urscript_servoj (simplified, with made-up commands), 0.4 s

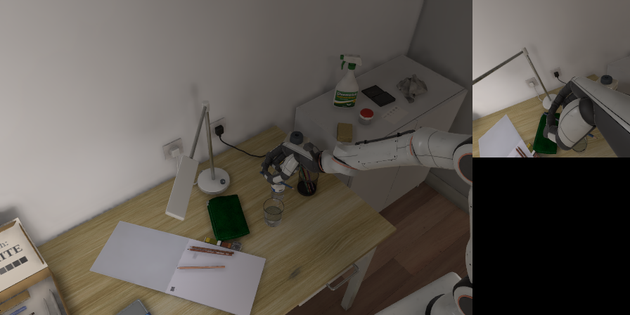R joints -8 18 119 -55 -25 123, 690 233 280, 17 77 -62, 95 -30 -11, 0, tips 24 55 154, 27 76 157, 9 64 89, -14 61 80, -31 60 72. Torso joints 513. Camera -53 664 1271, 63 -28 -73, -44 -90 -3
servoj([-0.1402, 0.3224, 2.0705, -0.9683, -0.4419, 2.1404])
rq_move(255)
set_thumb([0.024, 0.055, 0.154])
set_index([0.027, 0.076, 0.157])
set_middle([0.009, 0.064, 0.089])
set_ring([-0.014, 0.061, 0.080])
set_little([-0.031, 0.060, 0.072])
set_torso([0.513])

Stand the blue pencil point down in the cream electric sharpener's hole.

servoj([-0.0149, 0.3434, 2.0215, -0.8251, -0.4917, 2.0742])
set_thumb([0.025, 0.060, 0.152])
set_index([0.027, 0.071, 0.154])
set_middle([0.009, 0.064, 0.090])
set_ring([-0.014, 0.061, 0.079])
set_little([-0.031, 0.060, 0.073])
